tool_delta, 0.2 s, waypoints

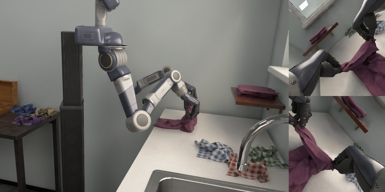R 263 434 1272, 0 100 0, 100 0 4, 0, tips 15 40 125, 22 53 126, 4 51 126, -12 47 121, -28 49 109. L 293 415 1454, 23 96 -14, -83 27 49, 0, tips 14 -39 126, 22 -52 126, 5 -53 126, -13 -47 122, -28 -49 110. Base. Camera 1442, 1 25 97, 100 -5 0

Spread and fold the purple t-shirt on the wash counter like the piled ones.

R496519501500500500500t506541476i496474488m501489494r500500500 L489479506497500500500t507455475i497525487m500514493r500499500l500500500 B500500500
